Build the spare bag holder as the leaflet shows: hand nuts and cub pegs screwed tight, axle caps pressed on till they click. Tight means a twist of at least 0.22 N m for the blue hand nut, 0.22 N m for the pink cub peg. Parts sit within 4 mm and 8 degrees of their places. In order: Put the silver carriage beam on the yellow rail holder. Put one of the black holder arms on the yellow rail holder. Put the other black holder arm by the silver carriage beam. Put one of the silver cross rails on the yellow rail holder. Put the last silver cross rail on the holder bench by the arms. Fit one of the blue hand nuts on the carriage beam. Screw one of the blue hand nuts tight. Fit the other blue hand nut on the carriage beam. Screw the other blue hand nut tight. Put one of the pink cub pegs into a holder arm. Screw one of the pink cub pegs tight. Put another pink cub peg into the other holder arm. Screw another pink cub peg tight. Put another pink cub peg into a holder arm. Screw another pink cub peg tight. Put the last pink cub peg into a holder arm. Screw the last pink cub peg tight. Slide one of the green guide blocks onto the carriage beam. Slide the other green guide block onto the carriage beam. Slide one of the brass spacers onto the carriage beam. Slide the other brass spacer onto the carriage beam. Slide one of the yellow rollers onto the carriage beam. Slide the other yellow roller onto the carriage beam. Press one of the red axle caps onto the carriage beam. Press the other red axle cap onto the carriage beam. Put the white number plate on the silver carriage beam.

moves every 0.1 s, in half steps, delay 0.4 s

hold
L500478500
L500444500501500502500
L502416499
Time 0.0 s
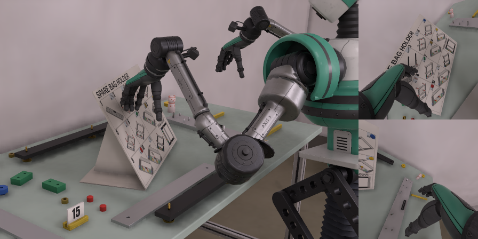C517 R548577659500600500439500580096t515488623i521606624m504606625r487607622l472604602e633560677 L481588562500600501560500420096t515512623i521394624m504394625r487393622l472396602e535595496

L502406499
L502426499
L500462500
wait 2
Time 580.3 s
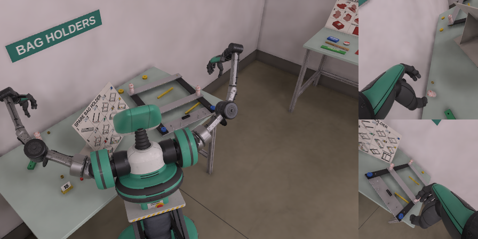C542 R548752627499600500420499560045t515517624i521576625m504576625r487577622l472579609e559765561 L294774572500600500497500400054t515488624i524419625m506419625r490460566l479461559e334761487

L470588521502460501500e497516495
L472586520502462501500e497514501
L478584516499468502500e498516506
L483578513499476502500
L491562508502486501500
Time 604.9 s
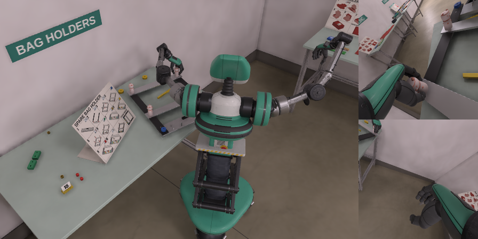C542 R709752663500600501460499592045t515517624i521576625m504576625r487577622l472579609e687765599 L493826741502600499401502511028t516475624i524432625m506433625r490457556l478459551e469778665

L500496498502396500500r500501503l500501503
L500498498502396500500r500500502l500501504
L500498498502400500500r500500502l501501504e463492448
L502498498502404500500r500500502l501500504
L502498498502406500500t500499500r500500502l501500502
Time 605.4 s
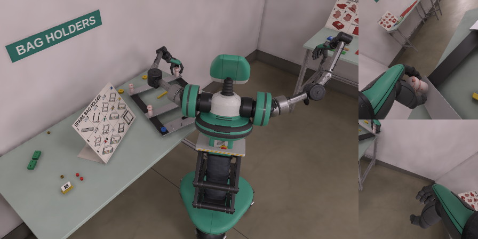C542 R709752663500600501460499592045t515517624i521576625m504576625r487577622l472579609e687765600 L492826741501600498408500461043t515483624i524424625m506425625r490459559l478460554e455777653

L502500500502404500500r500500502
L500500500500398502500r500500502e514482522
L500500500500394502500r500500502
L500498500500392502500
L500500500500392502500r500501501e556472564
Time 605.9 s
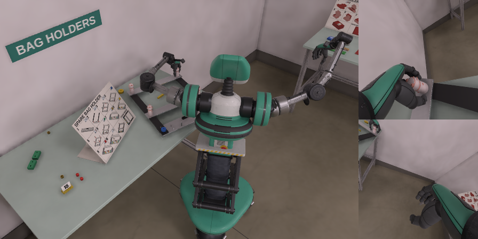C542 R709752663500600501460499592045t515517624i521576625m504576625r487577622l472579609e687765600 L492825740502600499470499404044t515483624i524424625m506424625r490459563l479461559e446776641

L500498500500412502500
L500498500499444504500
L500500498498474502500
L500500498498490500500
hold
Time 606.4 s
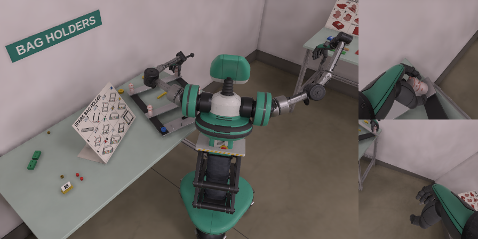C542 R709752663500600501460499592045t515517624i521576625m504576625r487577622l472579609e687765600 L493826740502600500558498418044t516483624i524424625m506424625r490459566l479461560e454771650

hold
hold
Lt499494500i500506500m500506500
Lt499488500i500512500m500512500
Lt500495500i500506500m500505500
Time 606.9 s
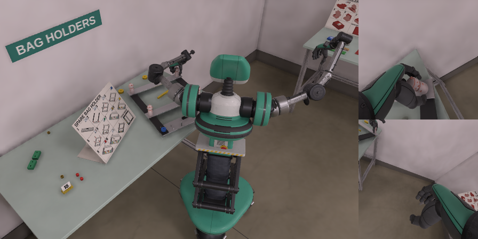C542 R709752663500600501460499592045t515517624i521576625m504576625r487577622l472579609e687765600 L492826740502600499577498437044t516483624i524424625m506424625r490460566l479461560e459770655

Lt501489498i499505499m500505499r500500499l500499499
Lt502477493i498509497m500509496r500500497l500500498
Lt504465486i498516495m500515493l501500497
L498498500500514502500t504465485i498516494m499515493r500500497l501500497
L498500500500536500500i498518494m499516493r500500497
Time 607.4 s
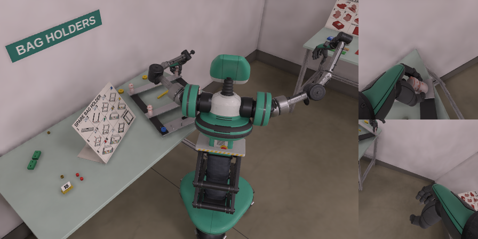C542 R709752663500600501460499592045t515517624i521576625m504576625r487577622l472579609e687765600 L493826740501600499577498436027t515475624i524432625m506432625r490460566l479461559e459770655

L498500502500564500500t504467487i498517495r500500497l500500498
L496500501500590498500t503469488i498515496m500515495r500500497l500500498
L496500501500604500500t503472489i498513496m500513495r500500497l500500498e450522441
L498500500500610500500t502475491i498512497m501511496l500499498
L498500502500608500500t501478493i499510497m501509496r500499498l500499498
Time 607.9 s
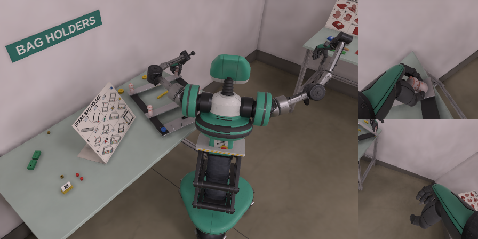C542 R710752663499600501460499592045t515517624i521576625m504576625r487577622l472579609e687765600 L493826740501600499566499425023t515472624i524434625m505434624r490460561l479461556e457770654

L498500502502602498500t501481494i499509497m501508497
L498500502502598498500t501483495i499508498m500507498l500499499
L498500502500596498500t501484495i499507498r499499499l500499499
L500500502500596498500t500484495e523498536
L500500502500602498500t500483495i498508498m500507497r499499499l500499499
